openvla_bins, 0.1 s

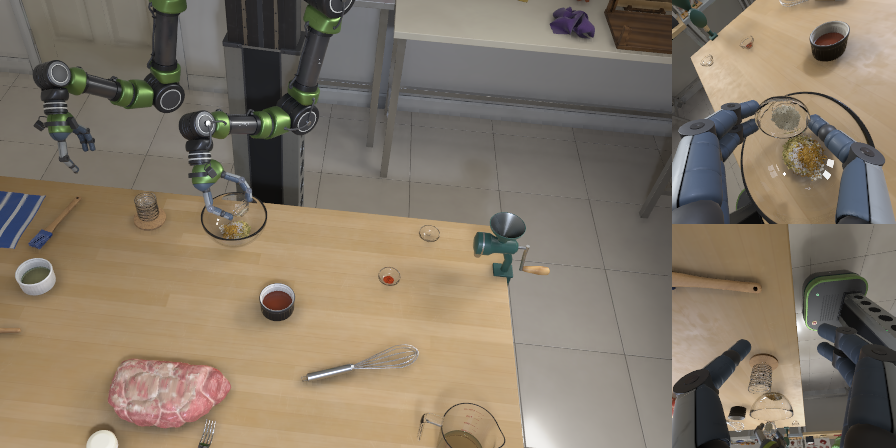R -714 -188 1864, 21 69 69, 15 -72 67, 74, tips 0 -46 145, 12 44 146, -12 45 147. L -261 -47 1764, 67 72 19, -70 70 -15, 52, tips 0 34 145, 12 -35 146, -12 -35 147. Base. Camera 1412, 5 -67 -74

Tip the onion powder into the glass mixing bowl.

128 128 128 128 128 128 150 128 128 128 128 128 128 128 128 128 126 127 129 113 143 115 75 128 128 128 128 128 128 128 128 128 128 128 128
